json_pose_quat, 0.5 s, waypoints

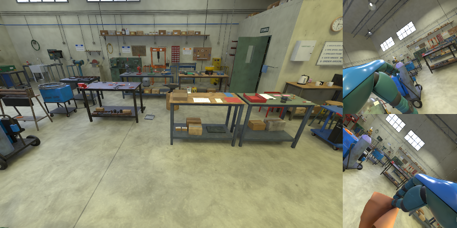R 556 -241 459, 40 4 -91, 91 8 41, 0, tips 19 38 125, 22 53 126, 8 48 124. L 596 360 383, 64 -3 -77, -71 -41 -57, 96, tips 15 12 123, 21 -106 124, 4 -106 125. Base. Camera 198 -1809 988, 90 5 -43, 5 -100 0
{"right": {"position": [0.556, -0.241, 0.459], "rotation": [0.140, 0.662, 0.720, 0.154], "gripper": 0.000, "thumb": [0.019, 0.038, 0.125], "index": [0.022, 0.053, 0.126], "middle": [0.008, 0.048, 0.124]}, "left": {"position": [0.596, 0.360, 0.383], "rotation": [0.172, -0.787, 0.515, -0.292], "gripper": 0.096, "thumb": [0.015, 0.012, 0.123], "index": [0.021, -0.106, 0.124], "middle": [0.004, -0.106, 0.125]}, "base": [0.000, 0.000, 0.000]}

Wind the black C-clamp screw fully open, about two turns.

{"right": {"position": [0.558, -0.241, 0.458], "rotation": [0.140, 0.662, 0.720, 0.153], "thumb": [0.019, 0.074, 0.107], "index": [0.018, 0.028, 0.114], "middle": [0.005, 0.039, 0.119]}, "left": {"position": [0.597, 0.360, 0.382], "rotation": [0.173, -0.787, 0.515, -0.292]}, "base": [0.115, 0.001, -0.007]}
